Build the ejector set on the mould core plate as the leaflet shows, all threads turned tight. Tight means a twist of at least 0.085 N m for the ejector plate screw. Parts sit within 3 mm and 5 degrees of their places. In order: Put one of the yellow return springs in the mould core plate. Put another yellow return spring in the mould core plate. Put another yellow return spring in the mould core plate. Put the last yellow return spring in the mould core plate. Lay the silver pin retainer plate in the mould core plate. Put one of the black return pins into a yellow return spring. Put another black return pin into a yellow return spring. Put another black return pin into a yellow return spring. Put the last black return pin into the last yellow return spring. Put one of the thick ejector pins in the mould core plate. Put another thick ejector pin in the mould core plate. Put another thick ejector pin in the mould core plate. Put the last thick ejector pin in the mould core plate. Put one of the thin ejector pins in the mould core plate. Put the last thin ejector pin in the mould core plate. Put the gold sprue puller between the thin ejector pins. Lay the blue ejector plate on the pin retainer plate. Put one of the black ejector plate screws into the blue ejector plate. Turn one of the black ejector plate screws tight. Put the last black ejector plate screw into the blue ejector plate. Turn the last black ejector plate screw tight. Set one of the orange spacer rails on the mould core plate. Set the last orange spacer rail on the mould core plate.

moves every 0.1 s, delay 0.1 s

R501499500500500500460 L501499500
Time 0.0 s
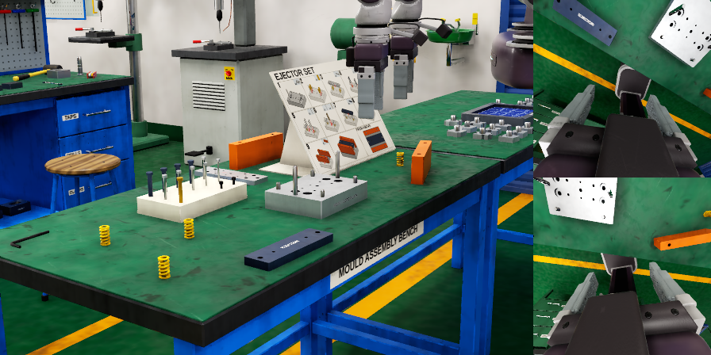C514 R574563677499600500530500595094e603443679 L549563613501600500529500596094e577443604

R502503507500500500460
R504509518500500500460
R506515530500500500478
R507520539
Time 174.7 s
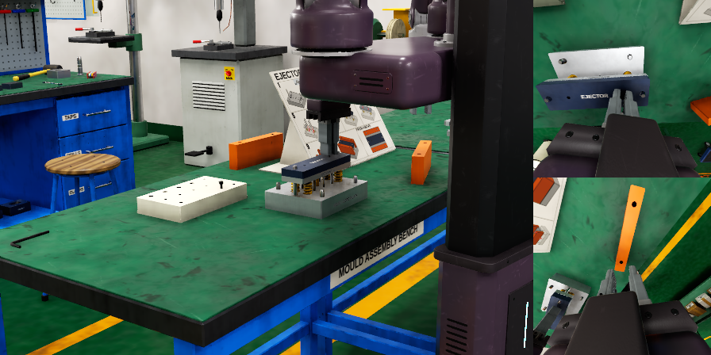C514 R594581720499600501600500508026e593462687 L534598679500600499584500554009e530487634

L501501498500557500500
L500501498500557500500
L500501498500558500500
L500501498500558500500
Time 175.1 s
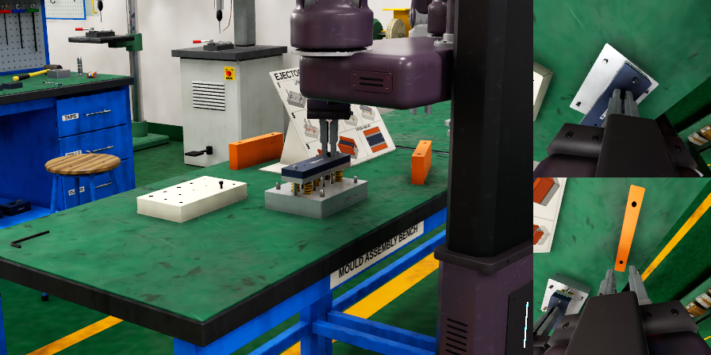C514 R594581720499600501600500508026e593462687 L534598679500600499596500471009e530487634

L500501497500557500500
L500501497500557500500
L499501498500557500500
L499501498500558500500
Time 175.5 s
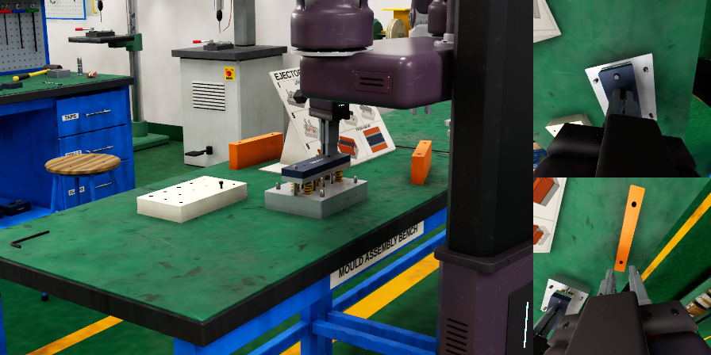C514 R594581721499600501600501508026e593462687 L534598679500600499540499408009e530487634

L499501498500558500500
L499501498501557500500
L499501498501557500500
L499501498500558500500
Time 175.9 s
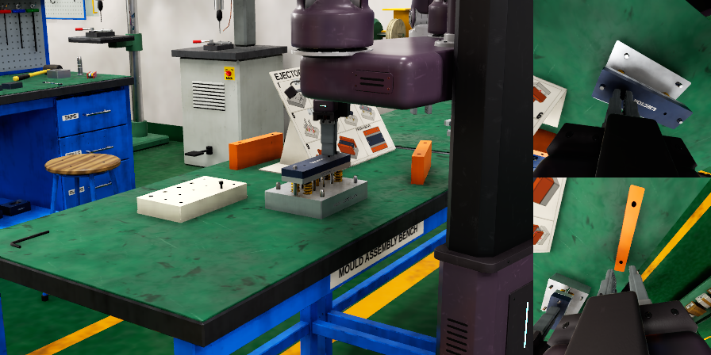C514 R594581720499600501600501508026e593462687 L534598679501600499456500410009e530487634

L499501499500558500500
L499501499500553500500
L499501499501533500500
L499501499501512500500
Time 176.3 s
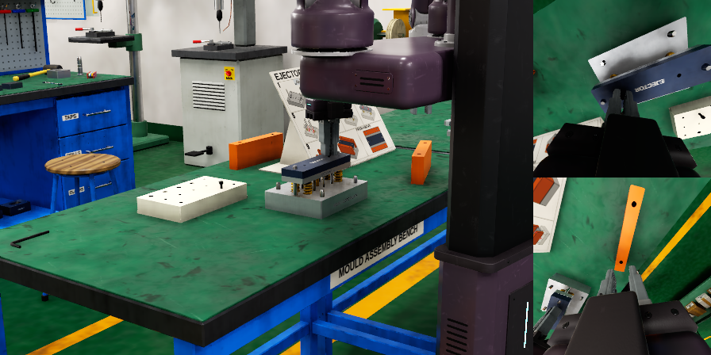C514 R594581720499600501600501508026e593462687 L534598679501600499404500473009e530487634

hold
hold
L499501499500500501510
L499501499500500501507
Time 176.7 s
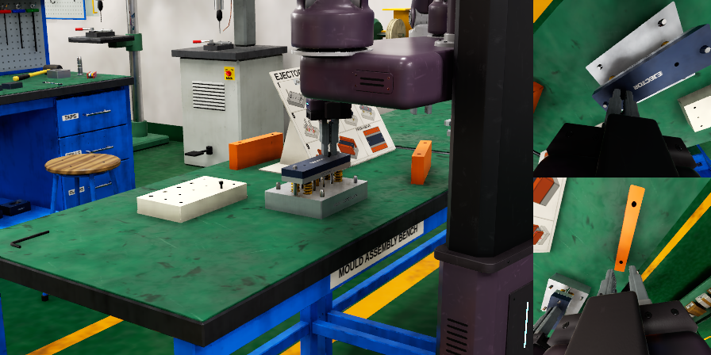C514 R594581720499600501600501508026e593462687 L534598679501600499401501483009e530487634

L500500499500495500500
L500498498500475500500
L500498497500453500500
L501499498500442500500
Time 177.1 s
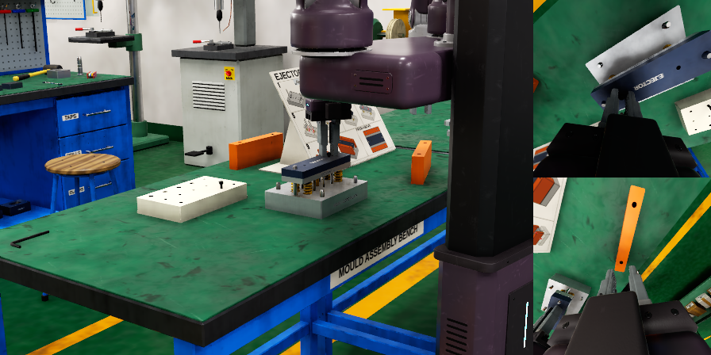C514 R594581721499600501600500508026e593462687 L534598679500600499405500469016e530487634

L501499499500441500500
L500499499500441500500
L500499498500441500500
L500499498500440501500
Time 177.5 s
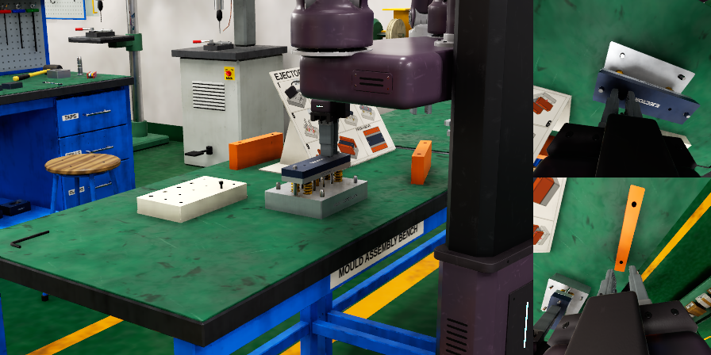C514 R594581721499600501600501508026e593462687 L534598679501600499463499407016e530487634

L500499499500441501500
L500499499500441500500
L500499499500441500500
L500499499500440500500
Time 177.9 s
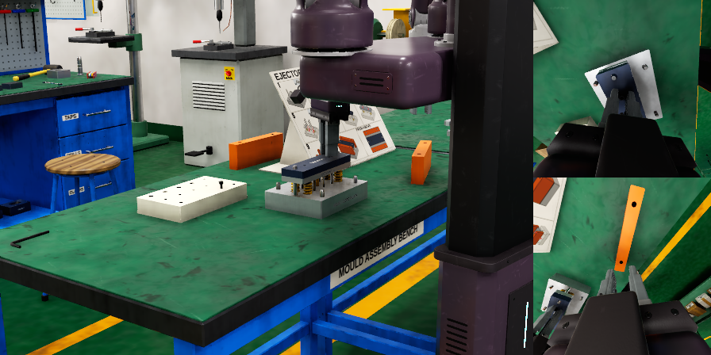C514 R594581720499600501600501508026e593462687 L534598679500600499549499413016e530487634

L500499499500440500500
L500499498500441500500
L500499498500441500500
L500499498500441500500
